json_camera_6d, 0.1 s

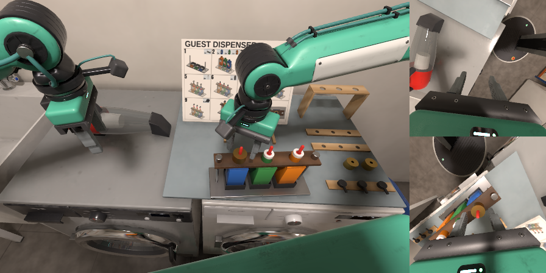R 91 30 473, 0 66 75, -88 -36 32, 50. L -233 0 417, 0 65 76, 22 74 -63, 54. Base. Camera 569, 0 -65 -76
{"right": {"position": [0.091, 0.030, 0.473], "rotation": [-0.479, 0.663, -0.575, -0.878, -0.360, 0.317], "gripper": 0.050}, "left": {"position": [-0.233, 0.000, 0.417], "rotation": [0.975, -0.167, 0.148, 0.223, 0.741, -0.634], "gripper": 0.054}, "base": [0.000, 0.000, 0.000]}

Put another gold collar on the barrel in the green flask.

{"right": {"position": [0.106, -0.002, 0.439], "rotation": [-0.478, 0.663, -0.575, -0.878, -0.358, 0.317], "gripper": 0.050}, "left": {"position": [-0.233, 0.001, 0.417], "rotation": [0.975, -0.167, 0.148, 0.223, 0.741, -0.634], "gripper": 0.054}, "base": [0.000, 0.000, 0.000]}
